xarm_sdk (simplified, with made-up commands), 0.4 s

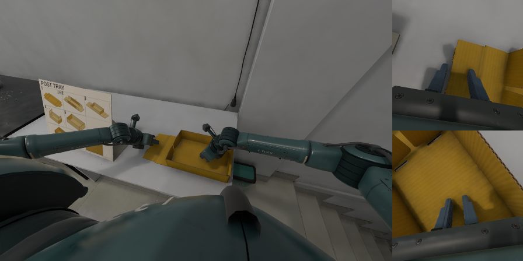R 448 67 18, 20 41 -89, 90 -43 0, 20. L 454 334 23, 54 -11 -83, -2 -99 12, 40. Base. Camera 105 19 535, 67 17 -72, 25 -97 0
right.set_servo_cartesian([447.7, 67.3, 17.8, 179.9, -26.9, 64.5])
right.set_gripper_position(155)
left.set_servo_cartesian([453.9, 333.6, 23.1, 172.1, -32.6, 3.2])
left.set_gripper_position(309)
base.move(0.0, 0.0, 0.0)

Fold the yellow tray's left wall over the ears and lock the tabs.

right.set_servo_cartesian([446.4, 65.0, 3.4, 180.1, -25.8, 64.3])
left.set_servo_cartesian([454.4, 330.1, 14.8, 172.2, -32.4, 3.0])
base.move(0.0, -0.1, 0.0)
